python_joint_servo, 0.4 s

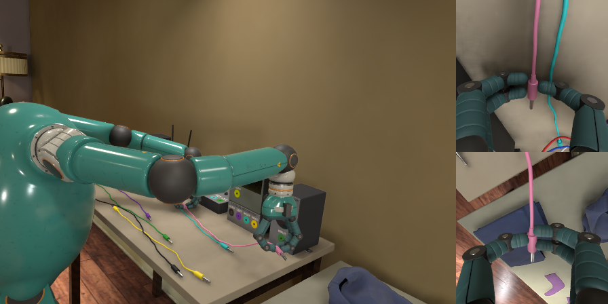R joints 42 90 -30 80 85 -97 23, 396 -600 137, -5 -12 -99, 93 -37 0, 5, tips 0 -12 128, 12 9 130, -12 11 130. L joints 86 14 -74 50 76 -88 41, 545 15 0, 1 14 -99, -98 19 1, 13, tips 0 16 129, 12 -14 130, -12 -15 130. Torso joints 486. Base. Camera -238 -1085 554, 66 72 -22, 75 -65 9
right.servo_j([0.725, 1.571, -0.515, 1.391, 1.487, -1.686, 0.395])
right.gripper.move(0.005)
right.move_thumb(0.000, -0.012, 0.128)
right.move_index(0.012, 0.009, 0.130)
right.move_middle(-0.012, 0.011, 0.130)
left.servo_j([1.496, 0.244, -1.285, 0.867, 1.318, -1.529, 0.724])
left.gripper.move(0.013)
left.move_thumb(0.000, 0.016, 0.129)
left.move_index(0.012, -0.014, 0.130)
left.move_middle(-0.012, -0.015, 0.130)
torso.move(0.486)
base.move(0.000, 0.000, 0.000)

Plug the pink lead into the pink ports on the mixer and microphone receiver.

right.servo_j([0.726, 1.573, -0.514, 1.391, 1.489, -1.686, 0.395])
right.gripper.move(0.000)
right.move_thumb(0.000, 0.004, 0.118)
right.move_index(0.012, -0.004, 0.122)
right.move_middle(-0.012, -0.003, 0.122)
left.servo_j([1.496, 0.244, -1.286, 0.868, 1.318, -1.530, 0.725])
left.gripper.move(0.009)
left.move_thumb(0.000, 0.016, 0.130)
left.move_index(0.012, -0.008, 0.131)
left.move_middle(-0.012, -0.014, 0.130)
